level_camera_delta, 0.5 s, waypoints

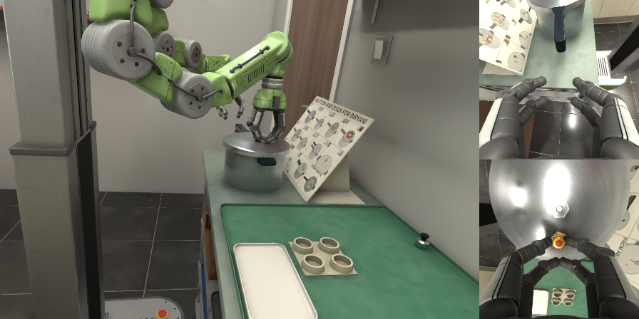R 100 243 901, 0 100 0, 95 0 30, 18, tips 18 -17 147, 18 17 146, -18 6 142, -18 -6 142. L -6 257 1309, 24 74 -63, -97 14 -21, 40, tips 18 28 147, 18 -28 147, -18 -28 146, -18 28 146. Base. Camera 409, 3 33 94, 99 -10 0

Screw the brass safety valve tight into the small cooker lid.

R501496502500493500507t500497500i500504501m500503501r500497501 L500500500500500500499i500500500m500500500r500500500 B500500500
